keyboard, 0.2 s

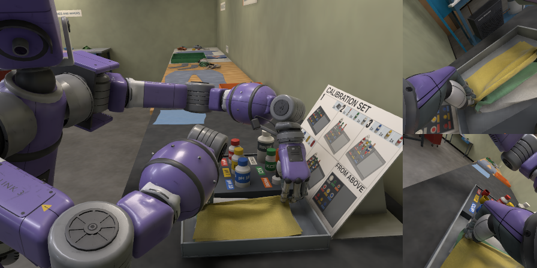R -18 428 647, 0 100 0, -4 0 100, 0, tips 13 42 124, 21 48 125, 6 52 126, -13 47 122. L 199 428 656, 0 99 14, -5 -14 99, 0, tips 13 -41 124, 21 -49 125, 3 -49 126, -12 -47 121. Base. Camera 480, -1 36 93, 100 3 0

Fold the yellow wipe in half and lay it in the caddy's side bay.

R> f8 w6 L> f8 w5
